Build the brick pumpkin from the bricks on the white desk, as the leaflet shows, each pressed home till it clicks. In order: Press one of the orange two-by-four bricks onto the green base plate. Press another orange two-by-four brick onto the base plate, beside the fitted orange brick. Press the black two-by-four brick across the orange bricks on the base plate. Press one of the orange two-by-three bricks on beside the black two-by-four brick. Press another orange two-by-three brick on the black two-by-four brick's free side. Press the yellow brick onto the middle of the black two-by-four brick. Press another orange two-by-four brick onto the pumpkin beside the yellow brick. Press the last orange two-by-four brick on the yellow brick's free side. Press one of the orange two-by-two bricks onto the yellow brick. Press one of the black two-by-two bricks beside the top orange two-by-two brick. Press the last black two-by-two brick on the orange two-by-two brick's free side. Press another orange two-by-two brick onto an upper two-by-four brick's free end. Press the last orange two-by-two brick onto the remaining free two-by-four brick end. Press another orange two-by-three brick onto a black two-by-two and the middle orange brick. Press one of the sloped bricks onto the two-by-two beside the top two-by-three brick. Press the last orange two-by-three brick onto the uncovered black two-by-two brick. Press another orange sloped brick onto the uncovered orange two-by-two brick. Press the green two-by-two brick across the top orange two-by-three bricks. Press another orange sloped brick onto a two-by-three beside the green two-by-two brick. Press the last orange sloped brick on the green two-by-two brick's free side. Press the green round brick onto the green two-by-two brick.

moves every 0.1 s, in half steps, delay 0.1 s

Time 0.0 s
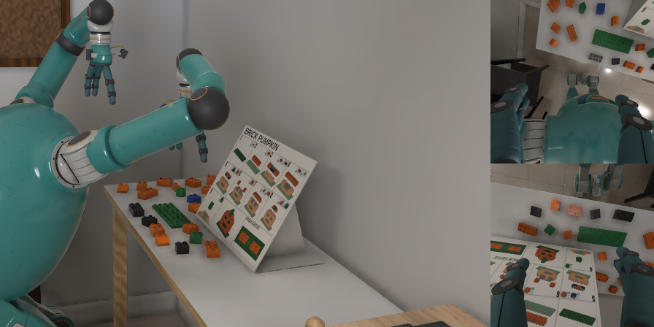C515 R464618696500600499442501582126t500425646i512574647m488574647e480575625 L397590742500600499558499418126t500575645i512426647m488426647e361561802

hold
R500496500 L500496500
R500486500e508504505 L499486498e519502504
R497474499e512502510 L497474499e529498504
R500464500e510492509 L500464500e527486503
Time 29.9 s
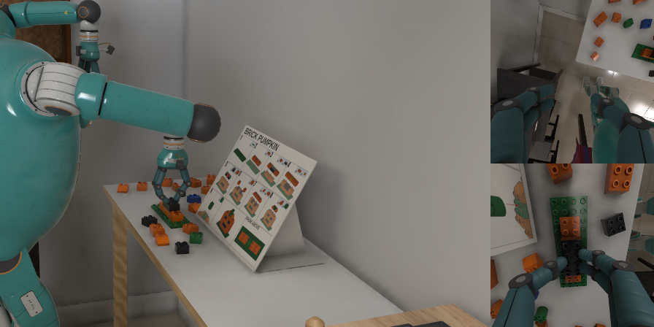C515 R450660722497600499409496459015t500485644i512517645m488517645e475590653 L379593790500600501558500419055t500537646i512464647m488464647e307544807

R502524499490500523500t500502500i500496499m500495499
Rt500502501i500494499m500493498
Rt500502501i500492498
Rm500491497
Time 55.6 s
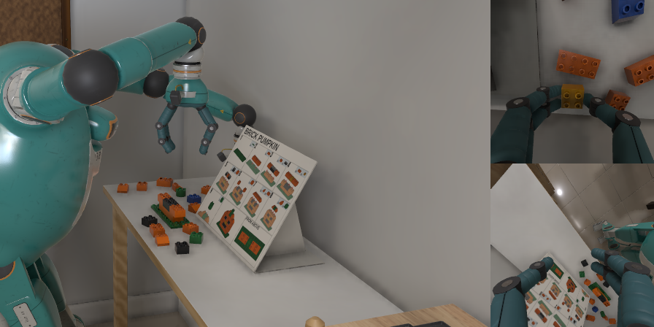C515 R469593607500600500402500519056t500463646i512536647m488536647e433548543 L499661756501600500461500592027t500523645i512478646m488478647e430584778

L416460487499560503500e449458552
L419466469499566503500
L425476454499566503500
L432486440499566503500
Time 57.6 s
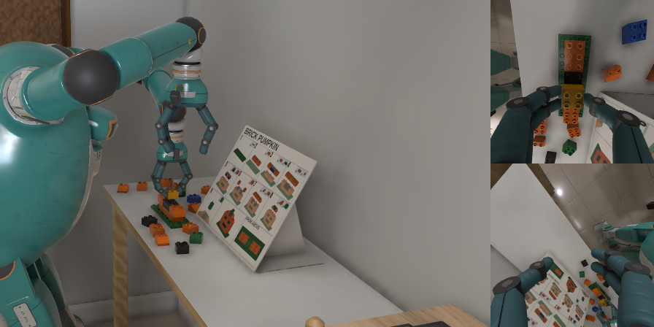C515 R469593607500600500402500519056t500463646i512536647m488536647e433548543 L451654722500600500591500542027t500523645i512478646m488478646e421577788

L499512503i500504499
L500510500t500495499
L500510500m500504499
L500508500
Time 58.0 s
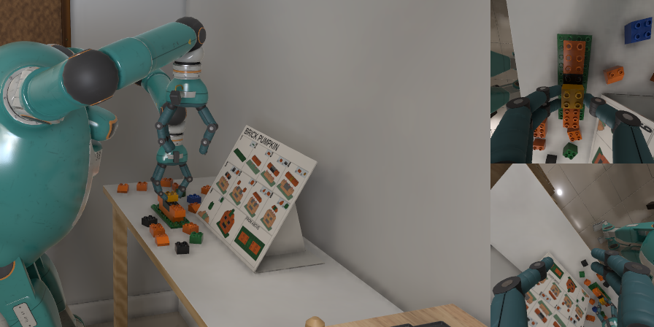C515 R469593607500600500402500519056t500463646i512536647m488536647e433548543 L451656722499600499591501541028t500523645i512478647m488478646e421578788

L500504500m500503499
Lt500496498i500503499
Lt500496499
hold
Lt500491498i500507499m500506499
L500508500t500481493i500515496m500514496
L500514500t500471486i500523491m500523491
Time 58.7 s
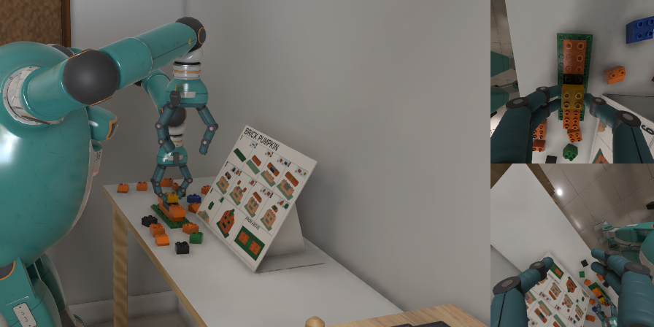C515 R469593607500600500402500519056t500463646i512536647m488536647e433548543 L451657722500600499591501541028t500523645i512478646m488478646e421579788

L500520500t500471486i500524491m500523491
L500524500t500472487
Lt500473487
L498520501
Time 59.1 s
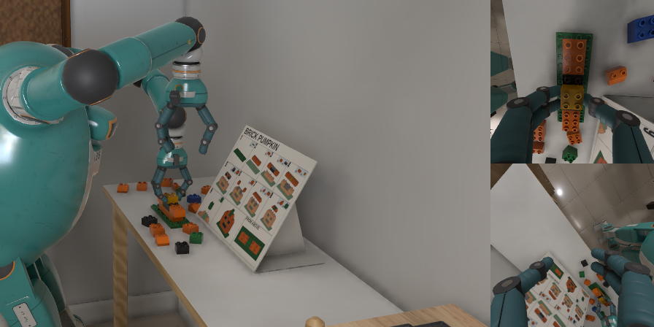C515 R468593607500600500402500519056t500463646i512536647m488536647e433548543 L451658722500600499591501541025t500521644i512479646m488479646e421580788

Lt500472487i500524491
hold
Lt500478491i500519494m500518494
L498512501t500492498i500507499m500507499
L500504500t500501500i500499500m500499500
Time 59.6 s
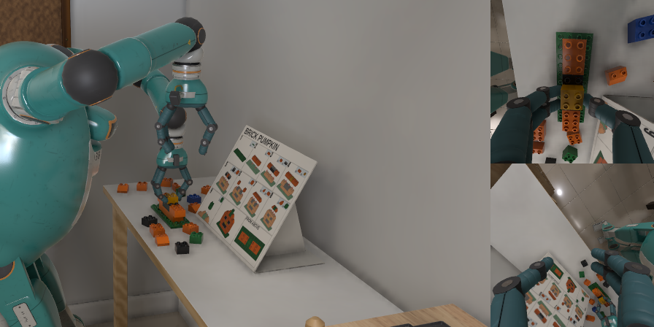C515 R468593607500600500402500519056t500463646i512536647m488536647e433548543 L451658722500600499591501541025t500521644i512479646m488479646e421580788

L500500500t500502500i500498500m500498500
L500498500t500503500i500497500m500497500
L500490500t500503500i500496500m500496500
L501482502t500513500i500488500m500488500
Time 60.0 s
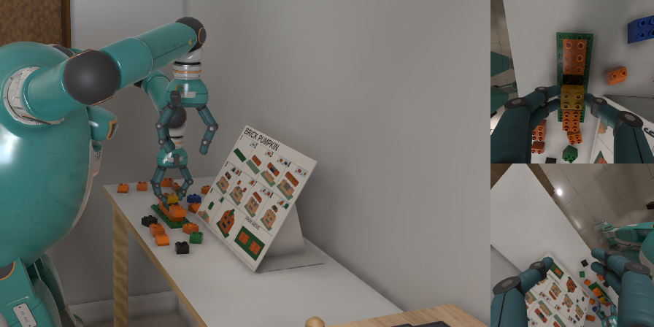C515 R469593607500600500402500519056t500463646i512536647m488536647e433548543 L451658722499600499591501541032t500525644i512476646m488476646e421580788

L509470507499502498500t500511501
L521462516497504499500t500509501m500492500
L540464532497506499500
L559474548497506499500
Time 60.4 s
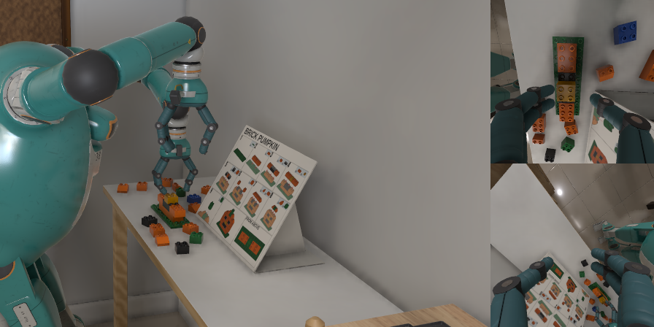C515 R469593607500600500402500519056t500463646i512536647m488536647e433548543 L454651725500600498592501539053t500536645i512465646m488466646e420576790

L576492563495510498500
L588510573493512498500
L591528576495512498500e503510497
L590540573494512496500e513518489
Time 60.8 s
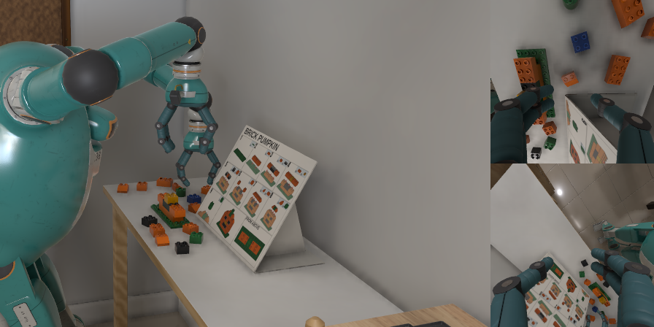C515 R469593607500600500402500519056t500463646i512536647m488536647e433548543 L471650739501600494595501532055t500537645i512465646m488465646e417574792

L577544562494510496500
L560542550497508497500
L541530534
L522520519499502498500
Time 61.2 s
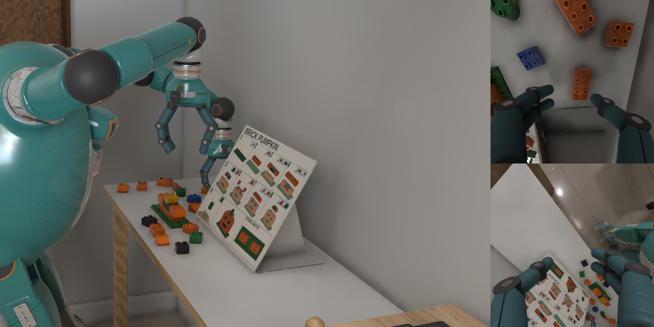C515 R469593607500600500402500519056t500463646i512536647m488536647e433548543 L487658752502599490597500526055t500537645i512465646m488465646e420579789

L509512507
hold
hold
hold
L501516502500502500500t500492500i500508500m500508500
